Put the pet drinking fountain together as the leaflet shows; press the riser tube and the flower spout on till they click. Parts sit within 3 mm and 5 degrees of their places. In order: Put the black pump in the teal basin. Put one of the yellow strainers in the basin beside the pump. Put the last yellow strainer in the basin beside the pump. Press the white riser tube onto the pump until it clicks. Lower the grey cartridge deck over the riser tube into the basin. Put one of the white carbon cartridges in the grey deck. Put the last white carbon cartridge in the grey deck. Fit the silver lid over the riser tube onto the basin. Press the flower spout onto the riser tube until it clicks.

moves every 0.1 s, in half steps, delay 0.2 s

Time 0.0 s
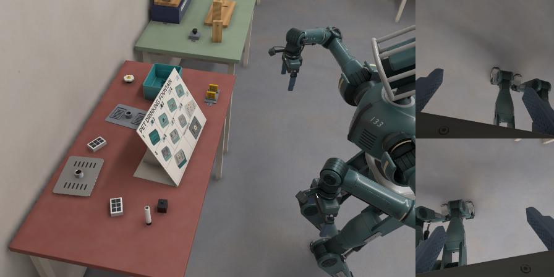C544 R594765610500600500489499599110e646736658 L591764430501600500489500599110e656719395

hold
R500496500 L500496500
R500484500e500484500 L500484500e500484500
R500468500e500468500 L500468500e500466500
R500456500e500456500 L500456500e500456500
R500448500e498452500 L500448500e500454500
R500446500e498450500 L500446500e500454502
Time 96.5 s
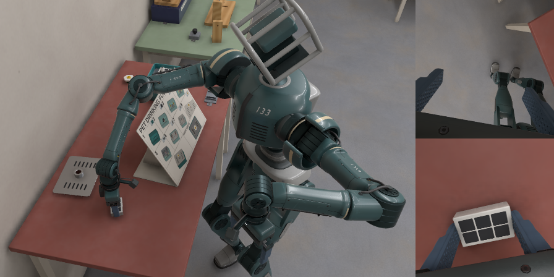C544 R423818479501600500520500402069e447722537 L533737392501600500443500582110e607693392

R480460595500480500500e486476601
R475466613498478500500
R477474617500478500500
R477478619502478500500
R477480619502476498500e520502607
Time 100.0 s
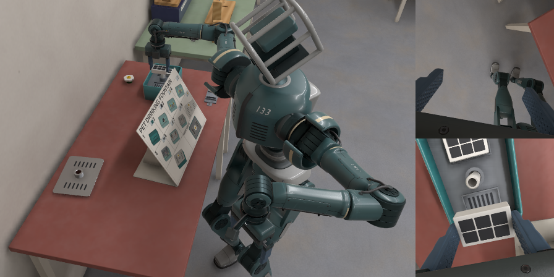C544 R451780649501600500598499480069e524723635 L533737392501600500443500582110e607693392

R494560500502498502500
R496562500
R498556500
R500544500
R500532500e496514498
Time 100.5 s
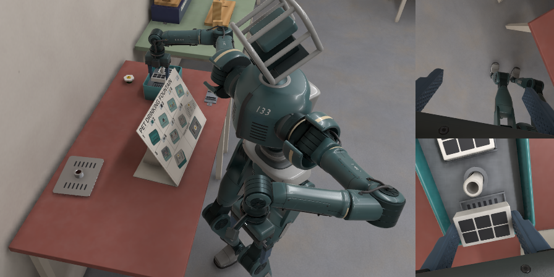C544 R450794649500600501598500481069e522727634 L533737392501600500443500582110e607693392

R500516500
hold
hold
hold
hold
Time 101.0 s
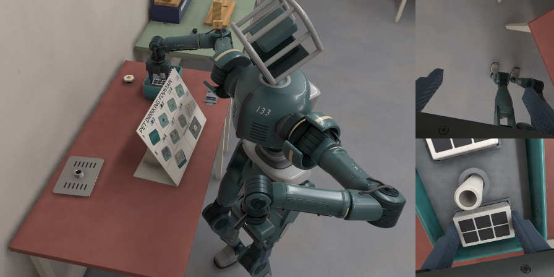C544 R450800649500600501598500481069e522729634 L533737392501600500443500582110e607693392

R500502498
R500506498
R500512500
R500518500
R500524500
R500530500
R500530500498502498500
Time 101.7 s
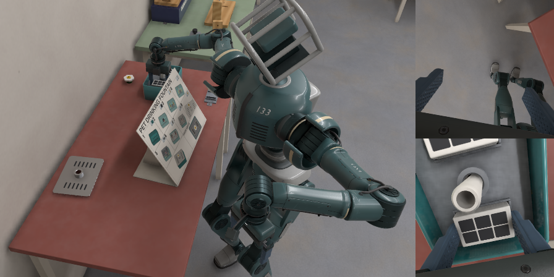C544 R450802649500600501598500481069e521729634 L533737391500600500443500582110e607693392

R500528500
R502516500
R502504500
R500502500
R500502500496500500500
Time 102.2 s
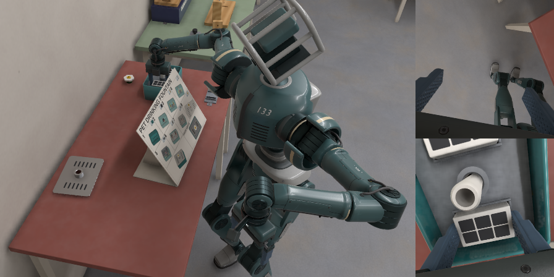C544 R449802649501600502598500481069e520729634 L533738391500600501443500582110e607693392

hold
hold
R502502500498500500516
hold
R500500500
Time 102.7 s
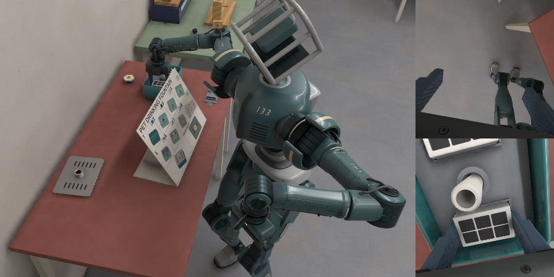C544 R449802649500600501598500481069e521728634 L533737392500600500443500582110e607693392

hold
hold
hold
R500474498e504500500
R494446492500500500475e504490502
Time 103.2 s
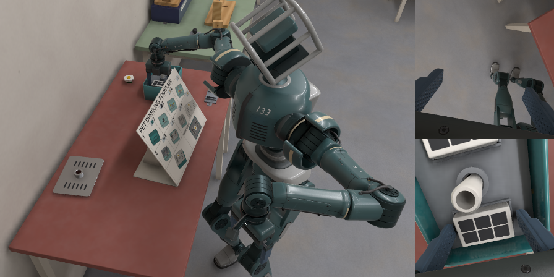C544 R449802649501600500598500481085e521728634 L533737392501600500443500582110e607693392

R473440465e490488502
R449446434500502498500e464490500
R432462413500504498500
R428476405500506500500
R428486403500506500500e426488491
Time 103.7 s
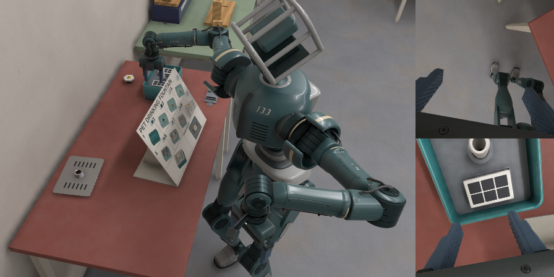C544 R442789639501600501598499480060e518726634 L533737392500600500443500582110e607693392

R426488403500504500500e421490485
R424488403500504500500e415486478
R424488403498506500500e409482470
R426488403498506500500e411478464
R426486401500504500500
